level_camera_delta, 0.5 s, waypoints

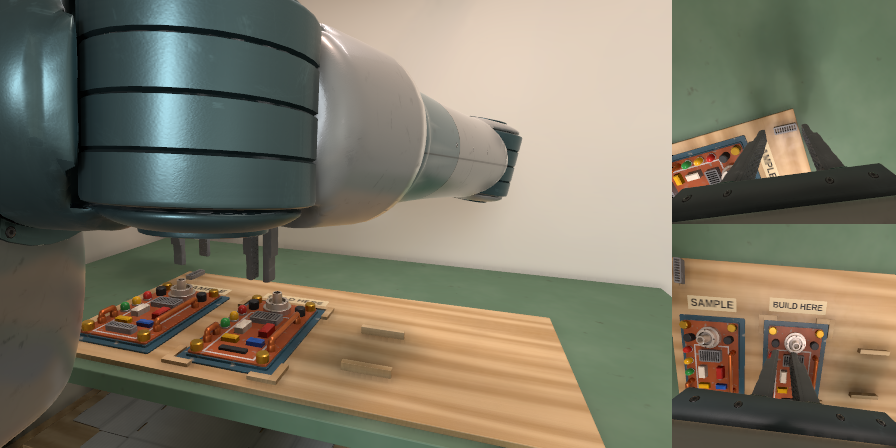R -123 237 722, 0 100 0, 93 0 -36, 21. L -308 268 933, 0 100 1, 42 0 91, 65. Base. Camera 328, 1 20 98, 100 -3 0

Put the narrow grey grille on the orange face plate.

R621482539500500500524 L504524498500490500500 B500500500
